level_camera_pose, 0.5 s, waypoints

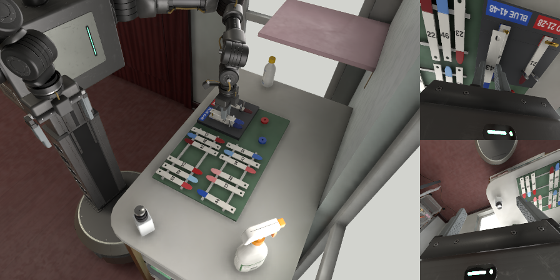R -338 548 488, 0 100 0, 63 0 78, 110. L 81 862 853, 1 100 -1, 50 0 87, 20. Base. Camera 952, 2 77 64, 100 -2 0
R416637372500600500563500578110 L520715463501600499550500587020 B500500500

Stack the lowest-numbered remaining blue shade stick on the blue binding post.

L520717468501600500549500587016
